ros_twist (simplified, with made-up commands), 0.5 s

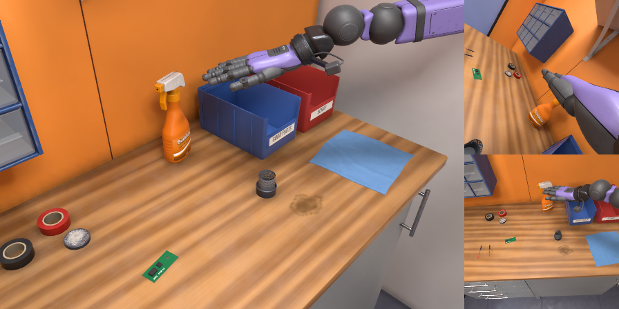R 535 -446 1088, 25 -23 -94, 74 -58 34, 27, tips 55 104 75, 27 141 91, 4 151 96, -17 141 93, -40 120 81. Base. Camera 1080 79 1501, -56 -59 -59, -73 68 1

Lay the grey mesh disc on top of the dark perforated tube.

twist: {linear: {x: 0.137, y: -0.015, z: 0.028}, angular: {x: -0.07, y: -0.16, z: -0.30}}
gripper: {position: 0.027}
thumb: {thumb_x: 0.000, thumb_y: 0.000, thumb_z: 0.000}
index: {index_x: 0.000, index_y: 0.000, index_z: 0.000}
middle: {middle_x: 0.000, middle_y: 0.000, middle_z: 0.000}
ring: {ring_x: 0.000, ring_y: 0.000, ring_z: 0.000}
little: {little_x: 0.000, little_y: 0.000, little_z: 0.000}
cmd_vel: {linear: {x: 0.000, y: 0.000}, angular: {z: 0.000}}
